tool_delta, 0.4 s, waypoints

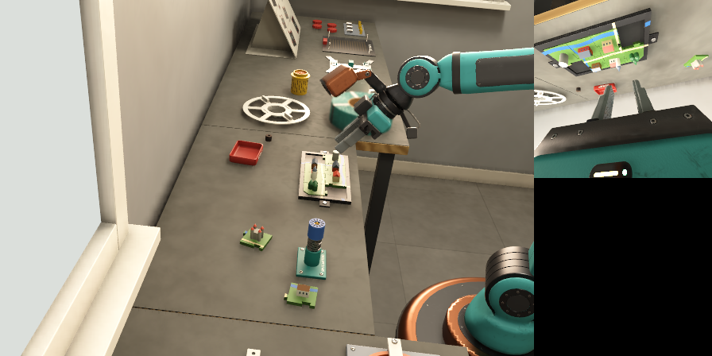R 209 567 1126, -63 77 6, -10 0 -100, 34. Camera 685, 4 51 86, 100 -7 0

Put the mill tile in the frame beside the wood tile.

R472667492503499504503
